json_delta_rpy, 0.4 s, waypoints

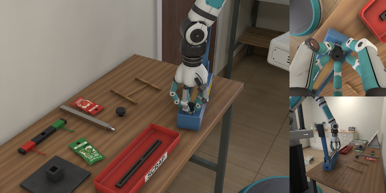R 303 386 89, 0 0 -100, 99 13 0, 36, tips 0 -26 147, 24 -8 146, 15 21 146, -15 21 147, -25 -8 146. Base. Camera -346 1079 731, 66 -52 -54, -63 -78 -3

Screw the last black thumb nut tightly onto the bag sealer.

{"arm": {"position": {"x": -0.4, "y": 0.1, "z": 0.1}, "rotation": {"roll": 0.0, "pitch": 0.1, "yaw": 48.5}, "grip": 0.23, "index": {"index_x": 0.1, "index_y": -0.1, "index_z": 0.1}, "middle": {"middle_x": -0.1, "middle_y": -0.2, "middle_z": 0.0}, "ring": {"ring_x": 0.1, "ring_y": 0.0, "ring_z": 0.0}, "little": {"little_x": -0.3, "little_y": -0.3, "little_z": 0.0}}}
